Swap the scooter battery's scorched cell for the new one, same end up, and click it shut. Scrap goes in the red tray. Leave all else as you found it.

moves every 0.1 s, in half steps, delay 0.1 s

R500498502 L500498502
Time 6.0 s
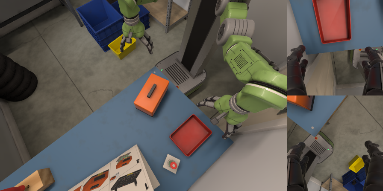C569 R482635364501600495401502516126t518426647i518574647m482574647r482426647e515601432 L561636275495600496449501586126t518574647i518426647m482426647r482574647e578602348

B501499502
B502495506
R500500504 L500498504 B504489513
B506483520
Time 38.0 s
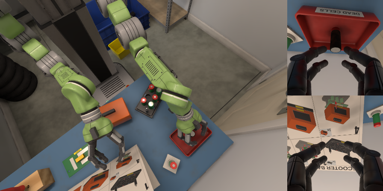C569 R466624240533550420592499538039t518472647i518528647m482528647r482473647e390622336 L543647260540582459572500569036t519526646i518474646m482475646r482525646e480600353

R578528542500490500500 L483460549t500499500i500501500m500500501r500501500
R594534541500490500500 L474454571m500499500r500501500
R600540531500488500500 L468446584500500500500m500498500
R604546511500486500500 L465442592
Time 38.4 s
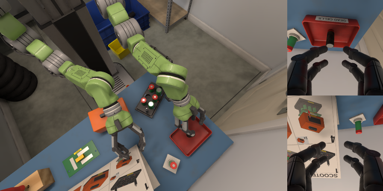C569 R487633248539550423589500545039t518472647i518528647m482528647r482473647e399622336 L538636274540581458572500569033t519524646i518475646m482475647r482525647e475610364

R600548493500486500500 L465440594
R591544475500486500500 L465440594502500500500
R578540464500488500500 L465442592
R556530467500490498500 L465444586502502500500e482498543
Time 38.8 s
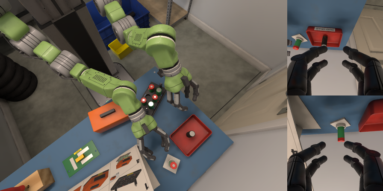C569 R506642245545550426585501552039t518472647i518528647m482528647r482473647e410618331 L531625292541581457572500569033t519524646i518475646m482475646r482525647e471614373

R533518474500492498500e531480474 L470448579e484492541
R513508485 L477460563
L482474543
L491486520
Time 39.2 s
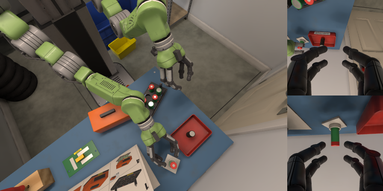C569 R513646240548550428583500556039t518472647i518528647m482528647r482473647e417613326 L526615308540581457573500568033t519524646i518475646m482475646r482525647e467614383

L496494506
hold
hold
hold
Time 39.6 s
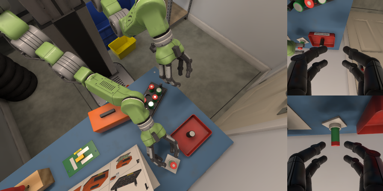C569 R513646240548550428583500556039t518472647i518528647m482528647r482473647e417613326 L526614309540581458573499568033t519524646i518475646m482475646r482525647e467614383

L498498502
hold
R496496502
hold
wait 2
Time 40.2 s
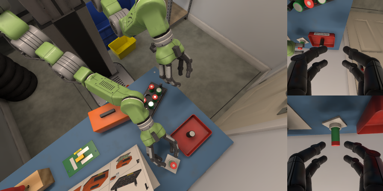C569 R513645240548550428583500556039t518472647i518528647m482528647r482473647e416613326 L526614309540581458573499568033t519524646i518475646m482475646r482525647e467614383

R513500481
R528502461
R530508456
R526514461t500503500i500497500m500497500r500503500
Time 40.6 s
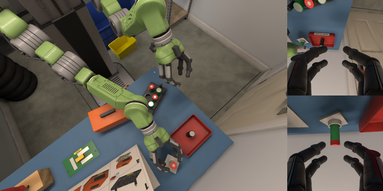C569 R518647233548550428583500556039t518472647i518528647m482528647r482473647e423606320 L526614309540581458573499568033t519524646i518475646m482475646r482525647e467614383

R515518479t500509500i500491500m500491500r500509500
R502520494t500513500i500488500m500488500r500512500 L496498502498500500500
R496516502t500511500i500488500m500488500r500512500
Rt500507497i500489496m500489496r500511496
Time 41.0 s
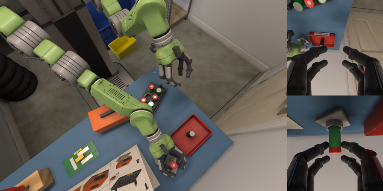C569 R520651230548550428583500556021t518482648i518519648m482517647r482483647e427601317 L525614309540581457573500568033t519524646i518475646m482475646r482525647e467614384

Rt500517491i500474487m500476488r500524488
Rt500525485i500463478m500469480r500531480
Rt500525487i500466481m500477486r500523486
Rt500526486i500464479m500477486r500523485
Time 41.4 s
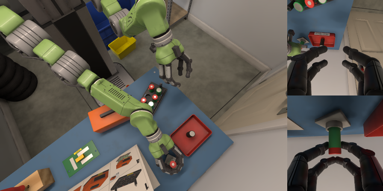C569 R520651230549550428583500556017t518484645i518517646m482505641r482495641e427601317 L526614309540581457573500568033t519524646i518475646m482475646r482525647e467614383

Rt500527485i500462476m500475484r500525483
Ri500461476m500475483r500526483
R496496502t500527485i500461475 L496496502500500502500
R496480502m500475483 L484482501496496508500
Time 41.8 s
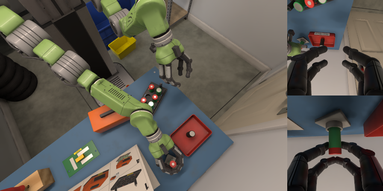C569 R520651230549550428583500556016t518484645i518517645m482505641r482495641e427601317 L525614309540581457573500568033t519524646i518475646m482475646r482525647e467614383

R494462504 L468466502491494516500
R492450508504502494500 L446450503487490523500
R485454517513502489500 L426438504482486533500
R474462529525504479500 L410438505478484539500
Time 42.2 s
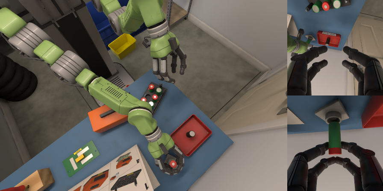C569 R520644231549551429583496555016t518484645i518516645m482505641r482495641e425602318 L517606309531583453567515572033t519524646i518475646m482475646r482525647e467611383

R468472540538504472500 L400444505478484541500
R461474548546504466500 L400452503478484539500
R459472554550506463500 L408460501480486537500
R459474556552506461500 L428472502486490529500
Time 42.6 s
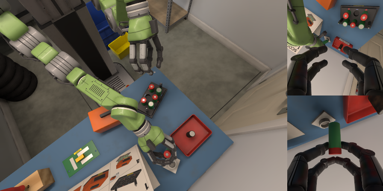C569 R513638241559557443580463547016t518484645i518516645m482505641r482495641e415608322 L496595310514580442549545574033t519524646i518475646m482475646r482525647e464607384

R459474556552504461500 L452480503491494520500
R459476556552504461500 L474490503495498510500
R459476556552506461500 L492496502498500504500
R457476556552506461500
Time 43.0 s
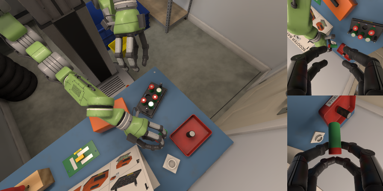C569 R505633254574555462565428522016t518484645i518516645m482505641r482495641e402613326 L487591310507578438540555573033t519524646i518475646m482475646r482525647e462607385

R459476558552504461500
R459478558554504461500
R459478558554504461500
R459478558552504461500
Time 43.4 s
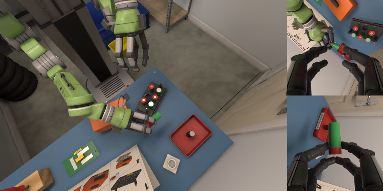C569 R495627269589540480538409484016t518484645i518516645m482505641r482495641e387620335 L487591310506578438540555573033t519524646i518475646m482475646r482525647e462607385

R459478558552506461500
R459478558554506459500i499462476
R459480558552504459500
R459480558552504459500e472516529 Le493492510
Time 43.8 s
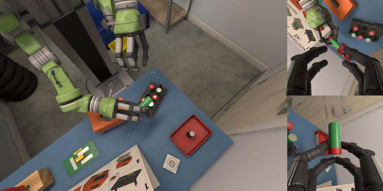C569 R487622282597518487509415448016t518484645i518516645m482505641r482495641e375625346 L487591310506578438540555573033t519524646i518475646m482475646r482525647e462607385

R461480558552506461500e449522555
R461482558550506463500e447520557
R465484554546504464500i499462476e451516552 L498500502
R474486541536504472500i499462476
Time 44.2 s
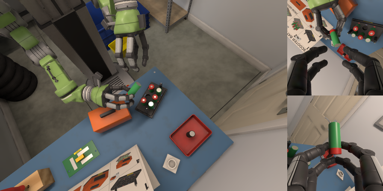C569 R479617294599496486486440421016t518484645i518516645m482505641r482495641e364628358 L487591310506578438540555573033t519524646i518475646m482475646r482525647e462606386

R482492529525502479500i499462476
R491496516515500489500i499462476
Ri499462476
R498498500500500498500i498462476
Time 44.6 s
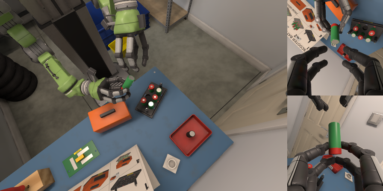C569 R477616298598489484480451415016t518484645i518516645m482505641r482495641e361629362 L487591310506578438540555573033t519524646i518475646m482475646r482525647e462606386

Ri498462476
R498498502i498462476
Ri498462476
Ri498462476
R500500502i498462476
R502500502i498462476
Rt501528484i498462476
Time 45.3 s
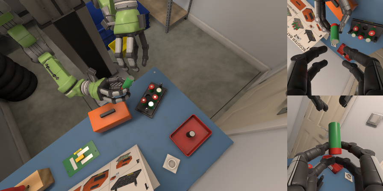C569 R477616298598488484480451415016t518484645i518516645m482505641r482495641e361630362 L487591310507578438540555573033t519524646i518475646m482475646r482525647e462606386

Ri498462476
Ri498462476
Ri498462477
Rt500527485i498461476 L500506494500500502500
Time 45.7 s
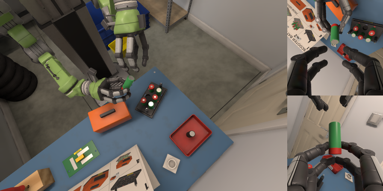C569 R477616298598488484480451415016t519484645i518516645m482505641r482495641e361630362 L487591310507578438540555573033t519524646i518475646m482475646r482525647e462606386

Ri498461476 L505522480502504506500e509508490
Ri498461476 L505532474502504508500e508510492
Ri498462476 L501532476500502506500
Ri498462476 L493528482500502502500t500495500i500505500m500505500r500494500
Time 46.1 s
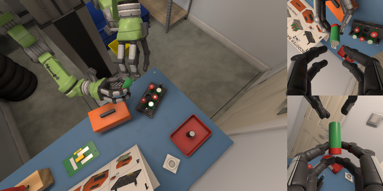C569 R477616298598488484480451415016t518484645i518516645m482505641r482495641e361630362 L488596306502579439539556573033t519524646i518475646m482475646r482525647e463609384

Ri498462476 L487522489t500489500i500510500m500511500r500489500
Ri498462476 L488514495i500511500m500512500r500489500
R498498504i498462476 L494506500t500493497i500511496m500511496r500489496
Ri498461476 Lt500483491i500527487m500523488r500476488
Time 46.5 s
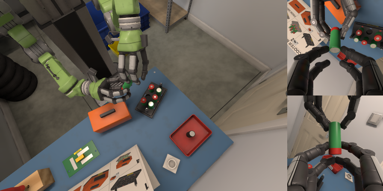C569 R477616298598488484480451415016t518484645i518516645m482505641r482495641e361630362 L486601303501579439539556573022t519518647i518480647m482485647r482515647e462611384

Ri498461476 L498502500500500502500t500472484i500539476m500533478r500466478
Ri498462476 Lt500471484i500539477m500527482
Ri498462476 L498500502i500539476m500525484
Ri498462476 Li500540476m500525484r500475483
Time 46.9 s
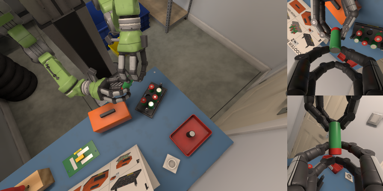C569 R477616298598488484480451415016t518484645i518516645m482505641r482495641e361630362 L486601303500579439539556573019t518517645i518482645m482495640r482504641e462611384

Ri498462477
Ri498462477 Lt500472485
Ri498462477
Ri498462476
Rt500515494i499479491m500486493r500514493
R500498502498498498500t500501500i500499500m500499500r500501500
Rt500499500i500501500m500501500r500499500
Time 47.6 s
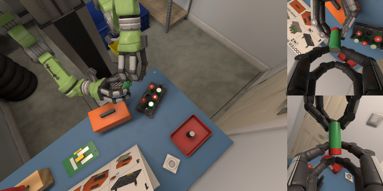C569 R477616298598488484480451415016t518484645i518516645m482505641r482495641e361630362 L486601303500579439539556573019t518517645i518482645m482495640r482505641e462611384

R500498500t500498500m500501500r500499500
Rt500498499i500501499m500501499r500499499
Rt500498500i500502500m500502500r500498500
Rt500490501i500509501m500514503r500486503
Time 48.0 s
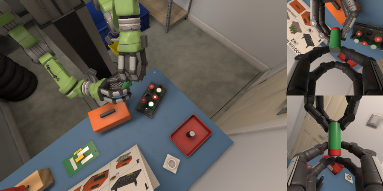C569 R477616298598487485480451415021t518481645i518518645m482508641r482493642e361630361 L486601303500579439539556573019t518517645i518482645m482495640r482505641e462612384

Rt500489501i500509501m500517504r500483504
R488506501t500492501i500508501m500516504r500483504
R468516498t500498500m500510502
R456524492498500502500t500498500i500505500m500509501r500491501
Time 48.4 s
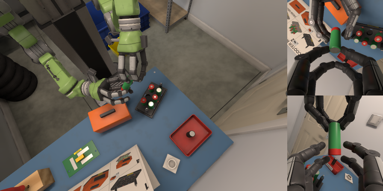C569 R476616298598487485480451415039t518471646i518526646m482522645r482478645e361630362 L486601303501579439539556573019t518517645i518482645m482495640r482505641e462612384

R457526482490496507500t500493500i500508500m500511500r500490500
R465520472483494513500m500509500 L500502504500504496500
R476514467481492517500r500494500 L504512508503510490500
R482508465477490517500 L505522516503520480500
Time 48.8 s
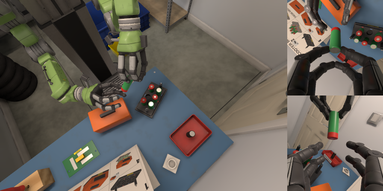C569 R467622293599493489486443419053t518465646i518534646m482535646r482466646e362631363 L486602304501579439542555572019t518517645i518482645m482495640r482505641e462612385

R484508465477490519500 L507534524505530472500
R484508465477492521500 L508542530508536466500
R482508463477492521500 L508546532508538464500
R478510455473488523500 L508546532508540462500
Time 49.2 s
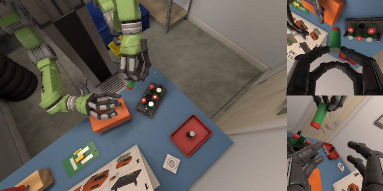C569 R463625285600506496501429430055t518464646i518535646m482536646r482464646e366631355 L488610309505581442568540561019t518517645i518482645m482495640r482505641e459617392

R475512445464486530500 L510548533508540460500
R471514434458484536500 L510548531508538462500
R470516428454482538500 L509544528510536466500
R468518426452482540500 L507536524508530470500
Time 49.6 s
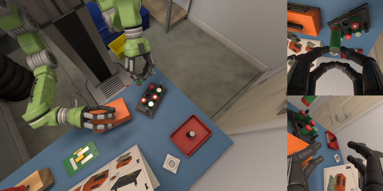C569 R458628275597525502522417449055t518464646i518535646m482536646r482464646e370628344 L491619315510582443589517542019t518517645i518482645m482495640r482505641e455621398

R468518428452482540500 L505524518505522478500
R468516430452482540500 L501514512503512488500
R468516430452484540500
R461520440452484542500
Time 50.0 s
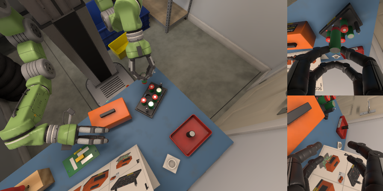C569 R451633258585552501552416486055t518464646i518535646m482536646r482464646e375623328 L492626318514582444597500526019t518517645i518482645m482495640r482505641e452624403

R448524457452484542500 L500498502500500500500
R437526471452482540500
R431528480452482540500
R429530484452482540500
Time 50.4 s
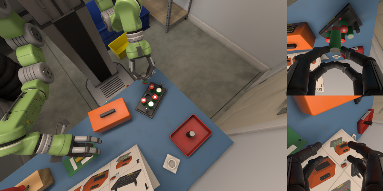C569 R437640246564576487576440526055t518464646i518535646m482536646r482464646e376622324 L492626318514582444597500525019t518517645i518482645m482495640r482505641e452624404

R431530484452484540500
R433530484454484538500
R435530487456484536500
R444526489462486530500
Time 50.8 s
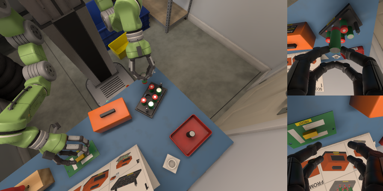C569 R421647242544583466583478551055t518464646i518535646m482536646r482464646e373628331 L492626318514582444597500525019t518517645i518482645m482495640r482505641e452624404

R460518494471490523500
R476512497483494515500
hold
R498500502 Li499540475
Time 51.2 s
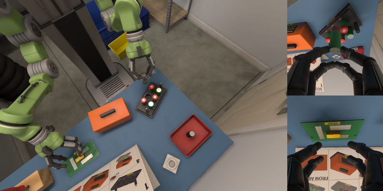C569 R414650240534582454581499559055t518464646i518535646m482536646r482464646e372632335 L492626318514582444597500525019t518517645i518482645m482495640r482505641e452624404

R500498502498500500500
hold
hold
hold
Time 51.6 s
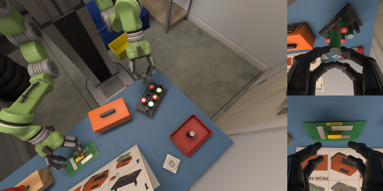C569 R413650240534582453581501559055t518464646i518535646m482536646r482464646e372632335 L492626318514582444597500525019t518517645i518482645m482495640r482505641e452624404

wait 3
R500498502 L505504484
L512510465502500502500
L515514451
L515518451
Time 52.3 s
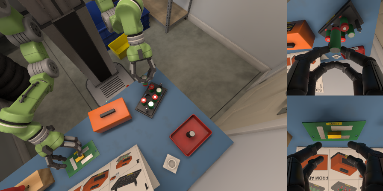C569 R413650240534582453581500559055t518464646i518535646m482536646r482464646e372632335 L493627314514582445597501525019t518517645i518482645m482495640r482505641e454624400

L510528464500498502500
L505542484
L500552496
L498552502e489518519
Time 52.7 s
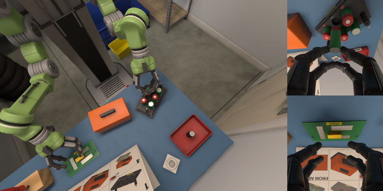C569 R413650239534582454581500559055t518464646i518535646m482536646r482464646e372632335 L496635306513583446596502526019t518517645i518482645m482495640r482505641e455626396

R500498502 L498542504e489512517
L500530502
L500522502
L500522502
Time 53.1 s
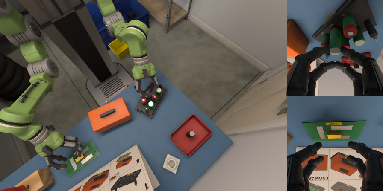C569 R413650240534582453581500559055t518464646i518535646m482536646r482464646e372632335 L496644306513583446596502526019t518517645i518482645m482495640r482505641e454629399

L500520502
L500518504
L498512504
hold
